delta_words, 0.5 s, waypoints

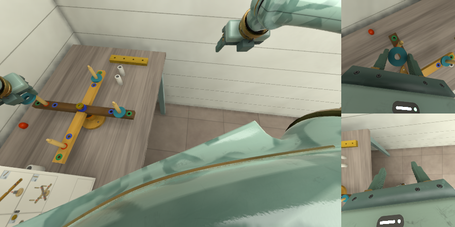R 204 321 427, -3 86 50, 100 1 5, 68. L -530 419 291, -34 86 37, 73 0 68, 49. Base. Camera 638, 0 89 47, 100 0 0

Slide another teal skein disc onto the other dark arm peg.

R right 0 L left 25 down 7 away 35 tipaway 0 close 10 B500500500
